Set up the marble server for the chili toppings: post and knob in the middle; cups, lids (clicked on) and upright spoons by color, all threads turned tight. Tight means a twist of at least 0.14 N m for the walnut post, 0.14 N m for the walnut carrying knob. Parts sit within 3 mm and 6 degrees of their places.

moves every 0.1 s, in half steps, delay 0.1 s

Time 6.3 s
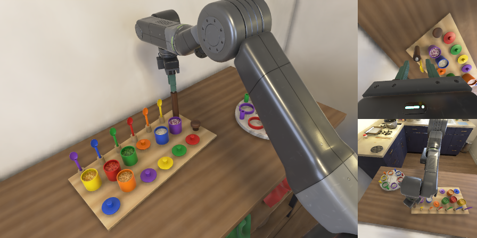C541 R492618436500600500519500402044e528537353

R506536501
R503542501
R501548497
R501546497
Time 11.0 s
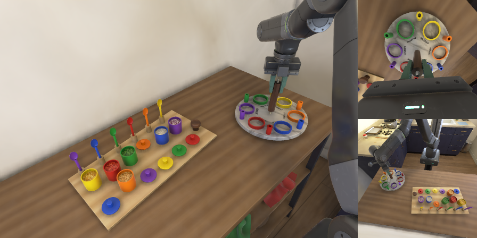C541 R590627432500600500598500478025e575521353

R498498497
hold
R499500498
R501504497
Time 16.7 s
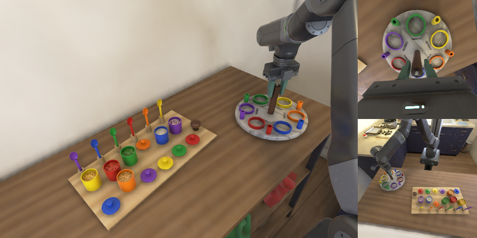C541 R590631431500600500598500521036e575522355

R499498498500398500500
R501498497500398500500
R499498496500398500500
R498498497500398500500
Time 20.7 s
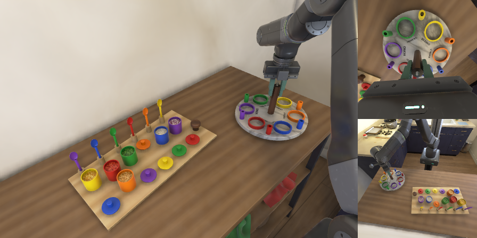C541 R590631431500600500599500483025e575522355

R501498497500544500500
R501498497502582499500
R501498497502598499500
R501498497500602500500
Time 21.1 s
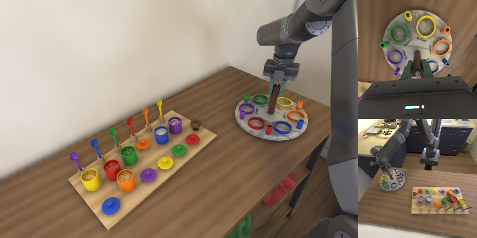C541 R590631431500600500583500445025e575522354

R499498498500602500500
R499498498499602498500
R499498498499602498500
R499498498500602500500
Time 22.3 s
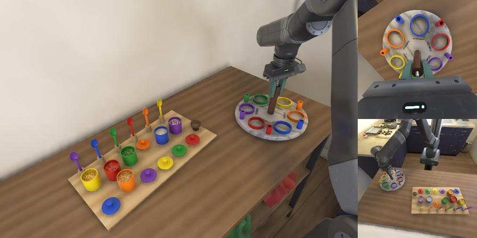C541 R590631431500600500403500477025e575522354

R499498498500602500500
R499498498500602500500
R499498498500602500500
R501498497500602500500
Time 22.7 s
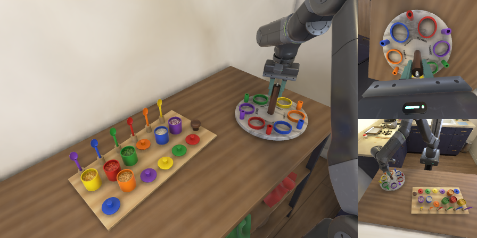C541 R590631431500600500414500551025e575522354

R502498499500604500500
R501498497500604500500
R501498497500602500500
R501498497500602500500
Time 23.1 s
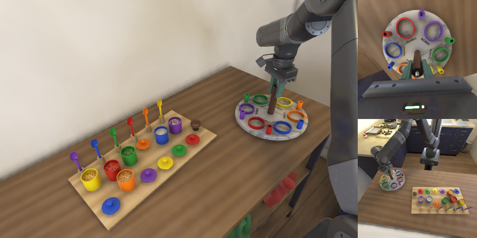C541 R590631431500600500475500597025e575522354

R501498497500602500500
R501498497500602500500
R501498497500602500500
R501498497500602500500
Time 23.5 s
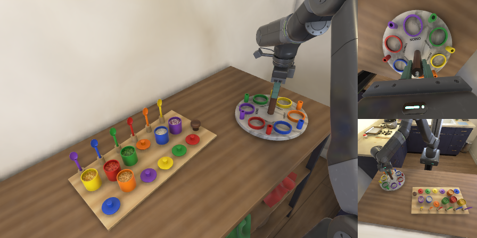C541 R590631431500600500550500587025e575522354

R501498497500602500500
R501498497500598500500
R501498497500570500500
R501498497500538500511
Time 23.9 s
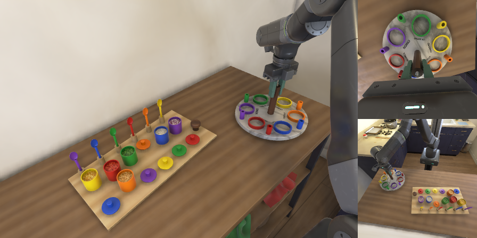C541 R590631431500600500595500532025e575522355

R501498497500516500500
hold
hold
hold
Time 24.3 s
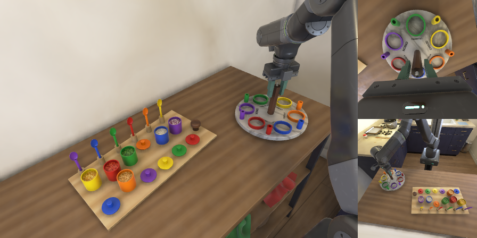C541 R590631431500600500598500520036e575523355

hold
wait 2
R498498497500456500500
R498498497500414500500
R499498498500400500500
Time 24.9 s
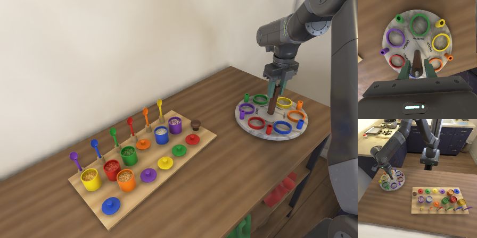C541 R590631431500600500591500542036e575523355

R501498497500398500500
R501498497501398502500
R501498497501398502500
R501498497500398500500
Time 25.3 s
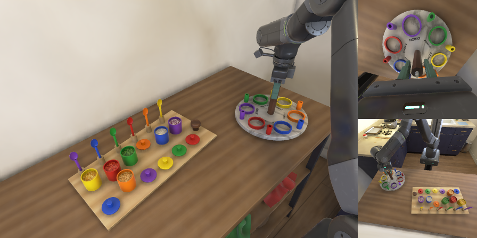C541 R590631431500600500536500593036e575523355

R498498497500398500500
R498498497500398500500
R499498498500398500500
R501498497500398500500
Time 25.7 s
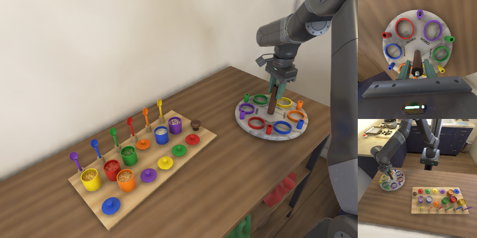C541 R590631431500600500461500592036e575522355

R501498497500396500500
R501496497500396500500
R499498498500398500500
R499498498500398500500
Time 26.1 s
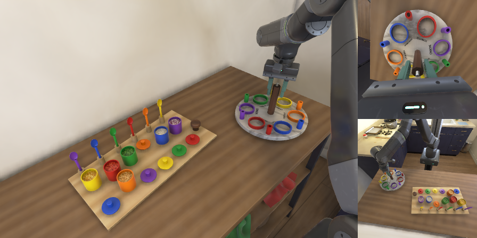C541 R590631431500600500407500537036e575522355

R498498497500398500500
R499498496500398500500
R501498497500398500500
R499498498500398500500
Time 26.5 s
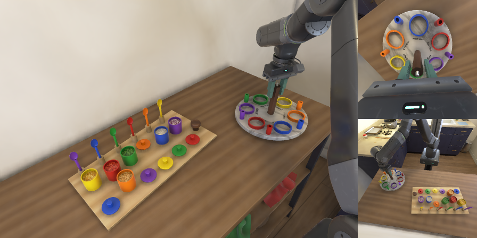C541 R590631431500600500407500462036e575522355

R499498498500398500500
R499498498501398502500
R501498497501398502500
R499498496500398500500
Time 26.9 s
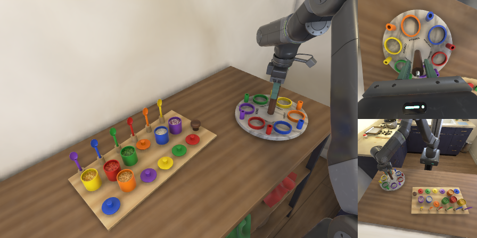C541 R590631432499600500460500408036e575523355

R499498496500398500500
R499498498500398500500
R499498498502398499500
R499498498502398499500
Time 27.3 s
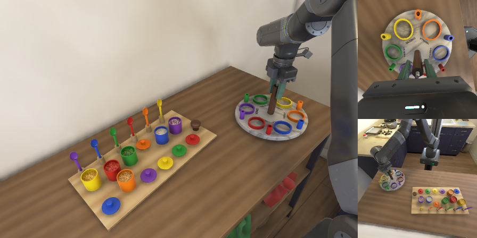C541 R590631432500600500536500407036e575523355

R501496497500398500500
R501498497500398500500
R499498496500402500500
R498498497500430500500
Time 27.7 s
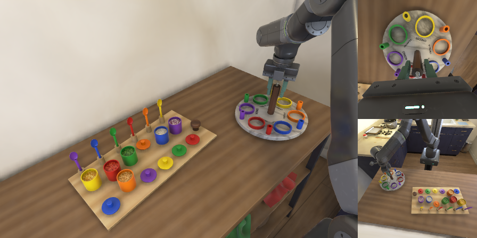C541 R590631431500600500591500458036e575523355

R499498498500462500500
hold
R501498497500496500500
hold
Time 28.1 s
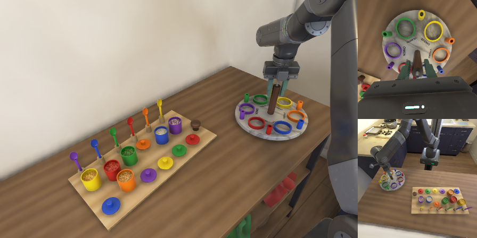C541 R590631432500600500598500483036e575523355

R499498496501500502464
hold
hold
R499498498
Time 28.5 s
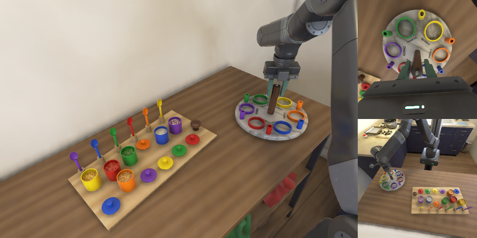C541 R590631431500600500599500483035e575522354

hold
hold
R499498498500524500500
R499498498499566498500
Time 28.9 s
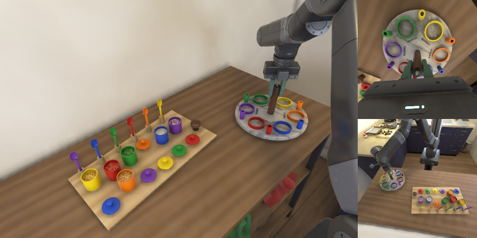C541 R590631431500600500598500481025e575522355

R501498497499592498500
R501498497500600500500
R501498497500602500500
R501498497500604500500
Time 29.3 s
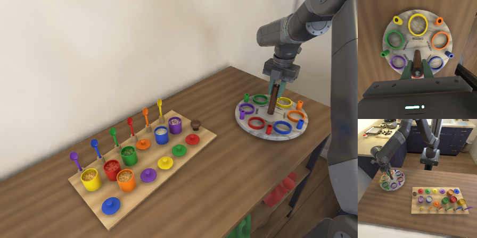C541 R590631431500600500564500423025e575522354

R501498497500602500500
R501498497500602500500
R501498497500602500500
R501498497500602500500
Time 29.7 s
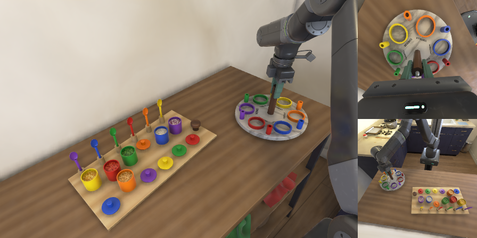C541 R590631431500600500492500400025e575522354

R501498497500602500500
R501498497500604500500
R501498497500604500500
R501498497500602500500
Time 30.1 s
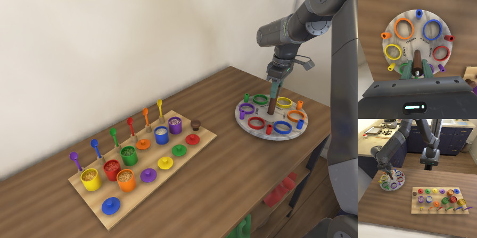C541 R590631431500600500424500435025e575522354

R501498497500602500500
R501498497500602500500
R501498497500602500500
R501498497500602500500
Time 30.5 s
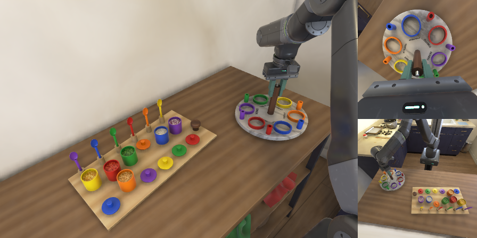C541 R590631431500600500400500506025e575522354

R501498497500602500500
R501498497500602500500
R501498497500602500500
R499498498500602500500
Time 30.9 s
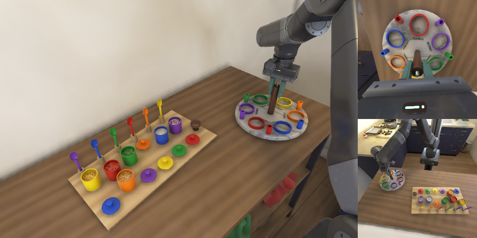C541 R590631431500600500433500574025e575522355

R499498498500604500500
R499498498500604500500
R501498497500602500500
R501498497500602500500
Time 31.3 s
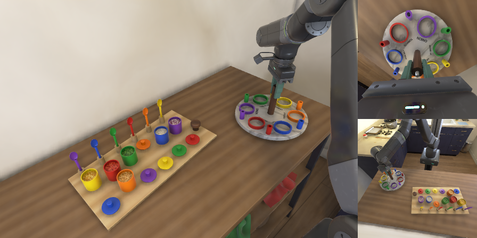C541 R590631431500600500504500600025e575523355

R499498498500602500500
R499498498500602500500
R499498498500602500500
R499498498500602500500
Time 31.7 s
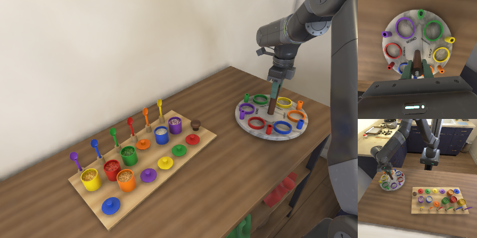C541 R590631431500600500573500569025e575523355

R499498498500584500500
R499498498500554500500
R499498498500526500511
hold
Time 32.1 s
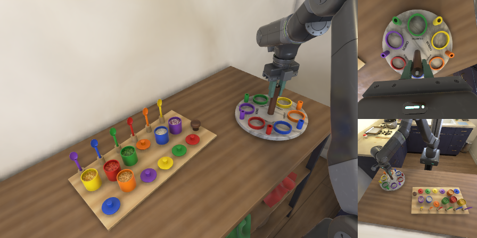C541 R590631431500600500597500523025e575523355

hold
R501498497500500500500
hold
hold
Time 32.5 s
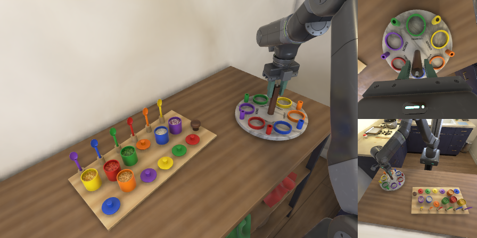C541 R590632431500600500598500521036e575523355

hold
R499498498
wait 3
R499498498500456500500
R499498498500414500500
R499498496500400500500
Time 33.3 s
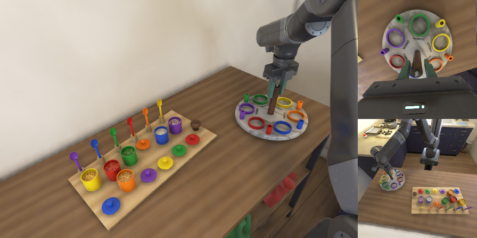C541 R590631432500600499591500542036e575523355

R499498496500398500500
R499498498501398502500
R499498498501398502500
R501498497500398500500
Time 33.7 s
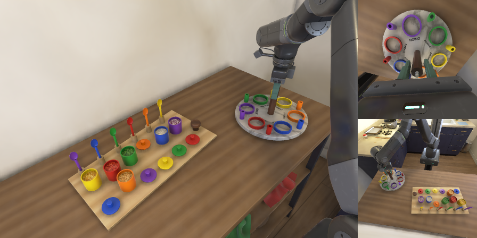C541 R590632432500600500536500593036e575523355

R501498497500398500500
R499498498500398500500
R499498496500398500500
R499498496500396500500
